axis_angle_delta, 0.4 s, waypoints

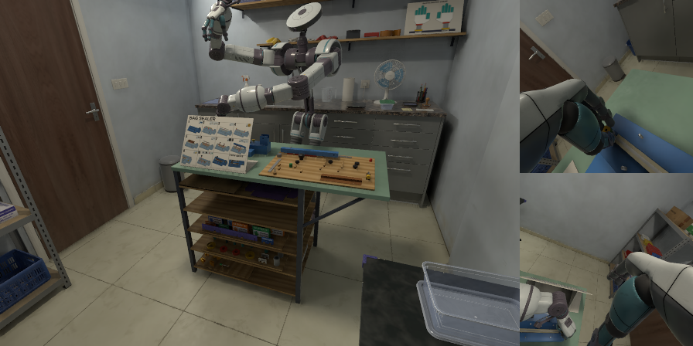R 650 -220 1495, 0 0 -100, 100 0 0, 119, tips 21 -14 152, 30 130 154, 6 130 155. L 693 -234 913, 1 0 -100, 17 98 1, 9, tips 22 -43 153, 34 -71 154, 9 -73 154. Base. Camera 1834 1043 1395, -70 -58 -41, -63 78 -4

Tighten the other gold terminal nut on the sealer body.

right position: 0.0 0.0 0.0; rotation: 0.91 0.38 0.15 0.1; thumb: 0.0 0.0 0.0
left position: 0.1 0.0 0.1; rotation: 0.02 0.03 -1.00 11.4; gripper: 0.0; thumb: 0.0 -1.3 -0.4; index: -0.1 0.5 -0.2; middle: 0.0 0.5 -0.2
base: 0.0 0.0 0.0
